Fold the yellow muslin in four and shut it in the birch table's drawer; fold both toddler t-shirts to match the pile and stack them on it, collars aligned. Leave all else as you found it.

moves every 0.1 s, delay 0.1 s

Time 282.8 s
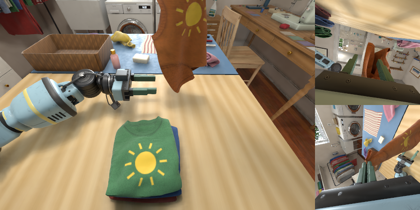C548 R514465348463562569529579446003e576488281 L498563338600505505495500600056e389567281

L518500500
L520501501
L522501501
L522500500
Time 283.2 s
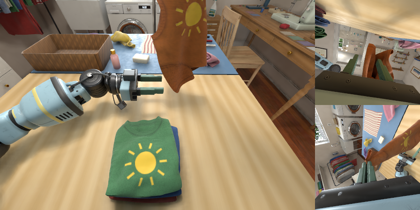C548 R514465348463562569529579446003e576488281 L506564338600505505495500600053e394568284

L520500500501500500497
L517500501
L513500501
L509500500
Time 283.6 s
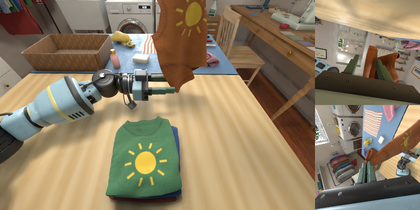C548 R514465348463562569529579446003e576488281 L514564338600505505495500600050e400568287

hold
L501500500
L500500500500500500491
hold
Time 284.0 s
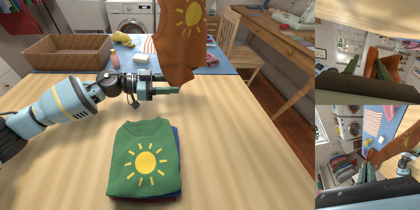C548 R514465348463562569529579446003e576488281 L516564338600505505495500600050e400568288

hold
hold
L500500500500500500492
hold
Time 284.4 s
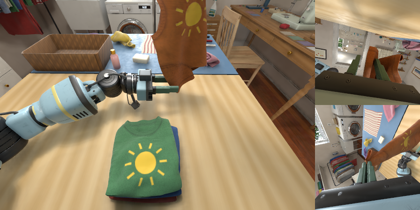C548 R514465348463562569529579446003e576488281 L516564338600505505495500600041e400568288

L500500499500500500492
hold
hold
L500500500500500500492
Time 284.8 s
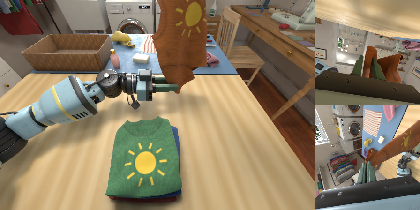C548 R514465348463562569529579446003e576488281 L516564338600505505495500600025e400568287

hold
L500500499500500500491
hold
hold
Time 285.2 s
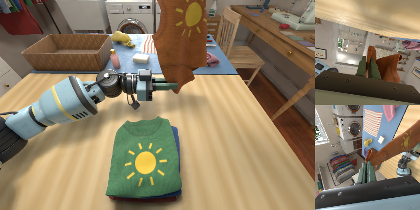C548 R514465348463562569529579446003e576488281 L516564338600505505495500600007e400568287

hold
L500500500500500500495
hold
hold
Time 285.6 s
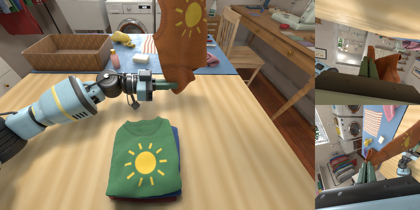C548 R514465348463562569529579446003e576488281 L516564338600505505495500600003e400568287

hold
hold
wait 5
L490498499499499503500
L478495498499499505500
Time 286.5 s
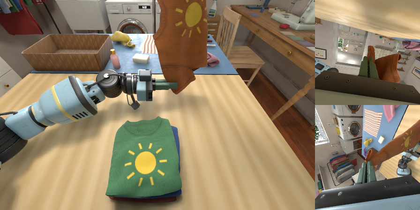C548 R514465348463562569529579446003e576488281 L516564338600505505495500600003e400568287

L468492498500499507500e472474493
L465492497499499508500
L462490497499498509500
L462490496499498509500
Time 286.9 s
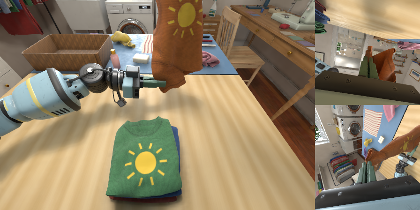C548 R514465348463562569529579446003e576488281 L502561336598516508492500600003e386555283

L463489496499498509500
L464488496499498509500
L465486495499499509500
L466484494499499509500
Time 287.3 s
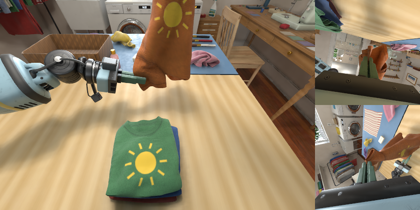C548 R514465348463562569529579446003e576488281 L486556335595529511489500599003e376545276

L467481493499498510500
L467479492498497510500e484473482
L467477491498497510500
L469477491498498510500
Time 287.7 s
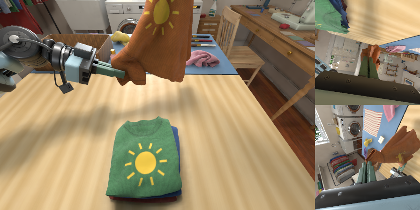C548 R514465348463562569529579446003e576488281 L473549332590541513486500599003e370537270

L472478492499498509500
L474480493499498508500
L479483494499498507500
L484487496499498505500
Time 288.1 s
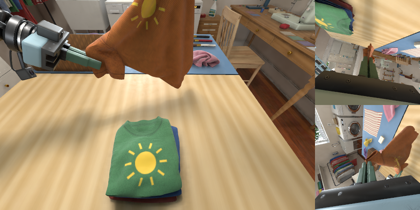C548 R514465348463562569529579446003e576488281 L460539328583553515482500598003e366530264

L492493497
hold
L500500500
hold
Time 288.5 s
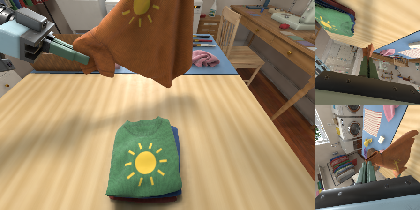C548 R514465348463562569529579446003e576488281 L456536327581557516480500598003e365528262

hold
hold
hold
hold
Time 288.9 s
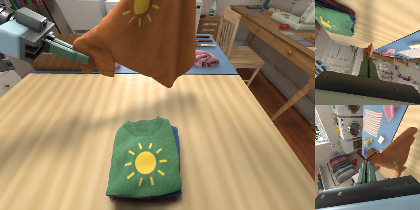C548 R514465348463562569529579446003e576488281 L456536327581557516480500598003e365528262

hold
hold
hold
hold
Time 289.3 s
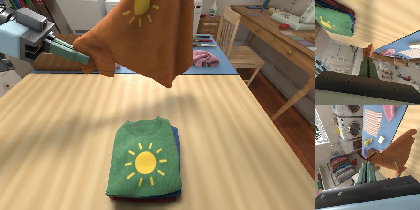C548 R514465348463562569529579446003e576488281 L456536327581557516480500598003e365528262

hold
hold
hold
hold
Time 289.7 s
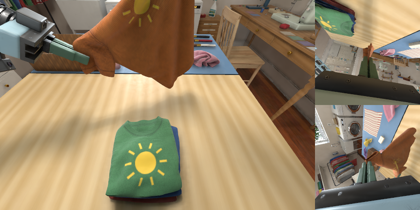C548 R514465348463562569529579446003e576488281 L456536327581557516480500598003e365528262

hold
hold
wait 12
B499501500
B499503501
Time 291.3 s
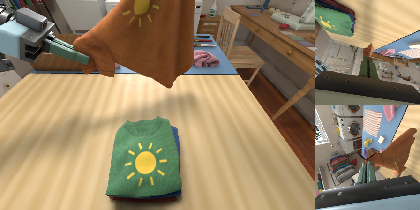C548 R514465348463562569529579446003e576488281 L456536327581557516480500598003e365528262

B498507502
B497511503
B495515503
B494519504
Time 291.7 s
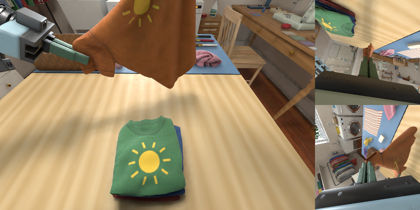C548 R514465348462562569529579446003e575488281 L456536327581557516480500598003e363528261

B494522505
B493525506
B492528506
B491530507
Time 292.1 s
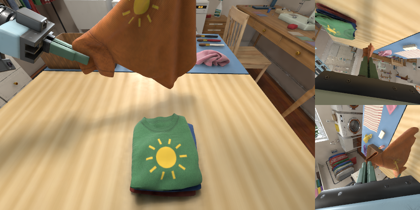C548 R514465348463562569529579446003e574488281 L456536327581557516480500598003e363528261

B490532507
B489534508
B489536508
B489538509
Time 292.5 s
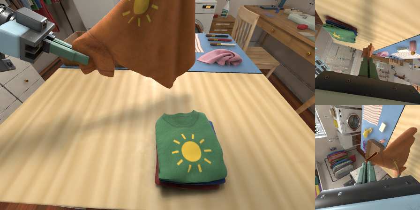C548 R514465348463562569529579446003e576488281 L456536327581557516480500598003e365528262

B489538509
B488539509
B488539509
R500500499 B488539509
